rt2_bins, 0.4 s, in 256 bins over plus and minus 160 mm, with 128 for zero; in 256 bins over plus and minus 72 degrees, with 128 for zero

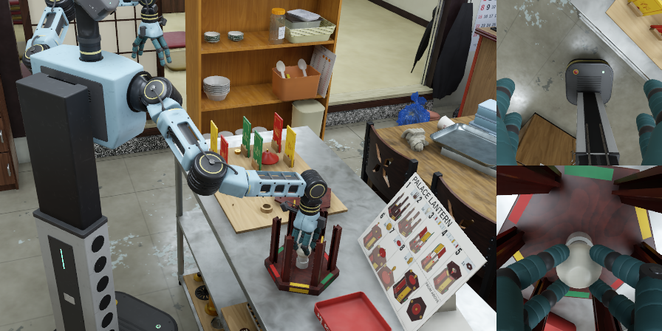R 160 -684 97, -1 0 -100, 100 -5 -1, 17, tips 20 -16 129, 19 17 130, -19 17 129, -19 -18 130. L 440 92 442, 0 0 -100, 0 -100 0, 112, tips 19 66 131, 19 -66 131, -19 -66 131, -19 66 131. Base. Camera -1039 -1109 1126, 76 40 -52, 49 -87 5

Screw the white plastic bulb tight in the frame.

0 127 128 138 128 128 128 204 128 124 128 128 133 129 128 133 129 128 122 129 128 128 128 128 128 128 0 128 128 128 128 128 128 128 128 128 128 128 128 128 128 128
